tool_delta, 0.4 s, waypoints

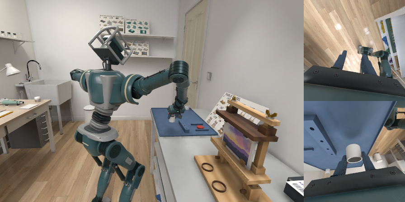R 163 413 1033, -17 81 56, -95 1 -30, 42. L -387 348 1437, 0 100 -1, 82 0 -57, 46. Base. Camera 514, 1 28 96, 100 -3 0

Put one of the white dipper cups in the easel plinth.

R625507411529501541490 L500500500 B500500500
